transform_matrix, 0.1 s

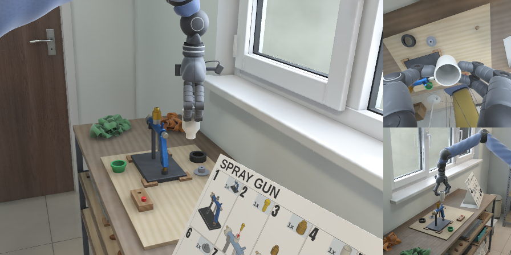R 782 -186 232, -1 -3 -100, -53 -85 3, 42, tips 0 -34 159, 15 31 160, -15 31 160. Camera 152 -1059 603, 55 76 -35, 82 -58 3
matrix: 0.849 -0.528 -0.014 0.782 -0.528 -0.849 -0.025 -0.186 0.001 0.029 -1.000 0.232; gripper: 0.042; thumb: 0.000 -0.034 0.159; index: 0.015 0.031 0.160; middle: -0.015 0.031 0.160

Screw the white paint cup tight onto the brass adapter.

matrix: 0.984 -0.180 -0.005 0.775 -0.180 -0.983 -0.028 -0.134 0.000 0.029 -1.000 0.261; gripper: 0.028; thumb: 0.000 -0.025 0.155; index: 0.015 0.023 0.158; middle: -0.015 0.023 0.158
